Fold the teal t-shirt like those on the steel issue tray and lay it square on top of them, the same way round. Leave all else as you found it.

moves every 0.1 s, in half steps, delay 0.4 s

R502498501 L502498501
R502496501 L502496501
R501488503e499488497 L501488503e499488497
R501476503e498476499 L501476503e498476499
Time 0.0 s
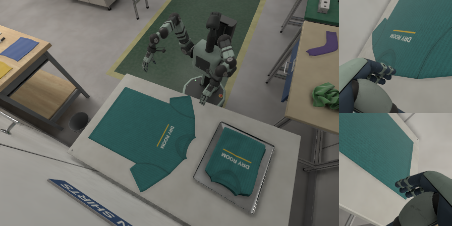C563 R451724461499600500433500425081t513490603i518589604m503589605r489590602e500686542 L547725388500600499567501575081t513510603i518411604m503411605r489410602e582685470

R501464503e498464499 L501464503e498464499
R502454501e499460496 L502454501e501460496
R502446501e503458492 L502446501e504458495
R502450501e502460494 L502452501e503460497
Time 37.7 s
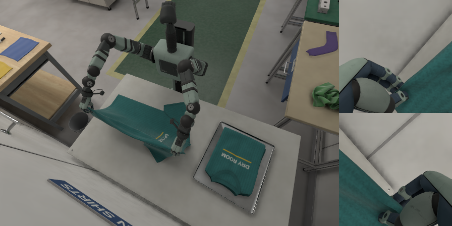C563 R358716364491598484457481412000t513523604i517536603m504536604r489538602e396660460 L495714297491598483543519588000t514464602i519452605m505451605r490457602e514658394

R483468469477500511500 L486470468477500511500
R482472466477500511500 L484474467477500511500
R483474464477500511500 L485476465477500511500
R483476464477500511500 L485476463477500511500
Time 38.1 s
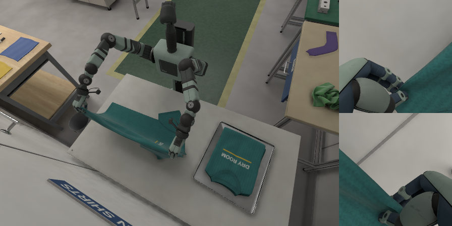C563 R354704357484593468459464416000t513523604i518537603m504536604r489538602e396661460 L492703290484593468541536584000t514464602i519452605m505451605r490457602e515658393

R485476465477500511500 L485478465480500510500
R486478468480500510500 L485480469480500510500
R488480475482500509500 L488482475482500509500
R491484482487500506500 L493484483487500506500
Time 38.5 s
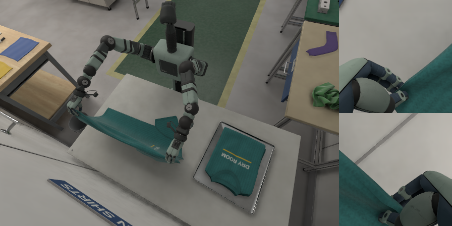C563 R349698348477585453462447424000t513524604i518537604m503537604r489538602e394664457 L488697282477585453538553576000t514464602i519452605m505451605r490457602e515661390

R495490490492500504500 L497490490492500504500
L499494497
L500498500497500501500
R503496503499500502500 L501498503
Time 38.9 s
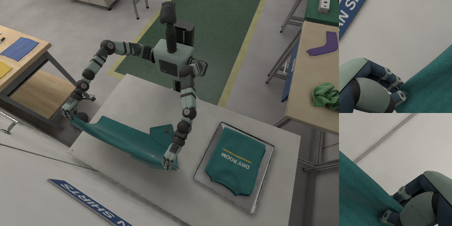C563 R346694341471576442466435432000t513524604i518537604m503537605r489538602e393668453 L484693274471576442534565568000t514464602i519452605m505451605r490457602e516664387

hold
hold
hold
hold
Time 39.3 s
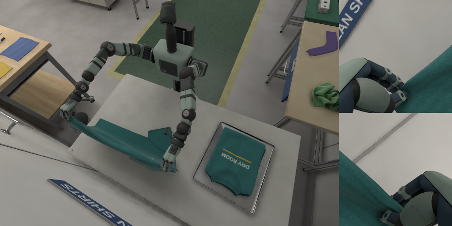C563 R345693340471574440467433433000t513524604i518537604m503537605r489538602e393669452 L484692273470574440533567566000t514464602i519452605m505451605r490457602e515665386

hold
R501498504
hold
hold
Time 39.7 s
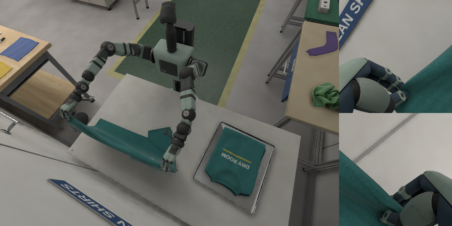C563 R345693340470574440467433433000t513524604i518537604m503537605r489538602e393669452 L484692273470574440533567566000t514464602i519452605m505451605r490457602e516665386

hold
hold
hold
hold
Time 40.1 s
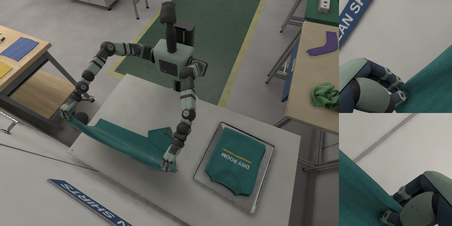C563 R345693340470574440467433433000t513524604i518537604m503537605r489538602e393669452 L484692273470574440533567566000t514464602i519452605m505451605r490457602e515665386

hold
hold
hold
hold
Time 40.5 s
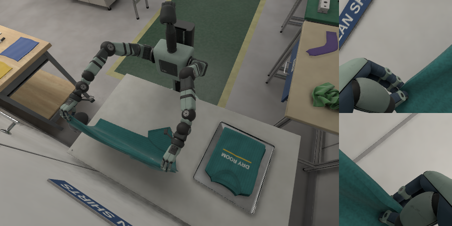C563 R345693340470574440467433433000t513524604i518537604m503537605r489538602e393669452 L484692273470574440533567566000t514464602i519452605m505451605r490457602e515665386

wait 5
R503494503 L501496503
R503488503e498498495 L501488503e495500496
R503478503e498488495 L503478503e495488496
R501470503e498476493 L503468503e498476495
R501460503e501468492 L503462503e500468494
R501452503e503462492 L503454503e502464494
